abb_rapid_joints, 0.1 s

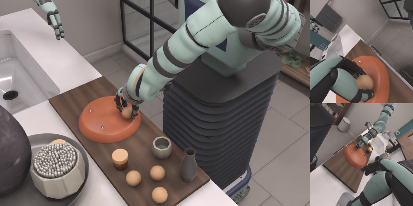R joints 103 88 -90 93 -64 85 88, 481 -298 196, 0 0 -100, 7 100 0, 81, tips 13 -10 103, 18 89 104, 3 90 105. L joints 132 42 -139 111 22 20 69, 434 42 61, 1 -1 -100, -5 100 -1, 30, tips 13 -17 104, 18 -59 105, 2 -60 105. Torso joints 228. Base. Camera 771 604 696, -45 -58 -68, -79 61 0
T_ROB_R: MoveAbsJ [103.0,88.2,-89.7,92.6,-63.5,84.9,87.6], vmax, fine, tool0;
T_ROB_R: g_MoveTo 80.6;
T_ROB_R: Set_thumb [12.6,-10.3,103.3];
T_ROB_R: Set_index [17.8,89.0,104.3];
T_ROB_R: Set_middle [3.4,89.6,105.3];
T_ROB_L: MoveAbsJ [132.2,41.9,-139.3,110.9,22.0,19.8,68.9], vmax, fine, tool0;
T_ROB_L: g_MoveTo 29.7;
T_ROB_L: Set_thumb [12.6,-17.5,104.3];
T_ROB_L: Set_index [17.9,-59.4,105.0];
T_ROB_L: Set_middle [2.4,-60.2,105.0];
Set_torso [227.7];
Set_base [0.0,0.0,0.0];

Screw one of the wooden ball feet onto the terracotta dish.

T_ROB_R: MoveAbsJ [103.1,88.3,-89.7,92.7,-63.6,85.0,87.7], vmax, fine, tool0;
T_ROB_L: MoveAbsJ [127.8,39.4,-135.7,99.5,-2.9,44.8,59.0], vmax, fine, tool0;
T_ROB_L: g_MoveTo 14.9;
T_ROB_L: Set_thumb [13.6,-39.5,98.4];
T_ROB_L: Set_index [17.6,-45.4,101.0];
T_ROB_L: Set_middle [3.4,-53.2,103.0];
Set_base [0.0,0.1,0.0];
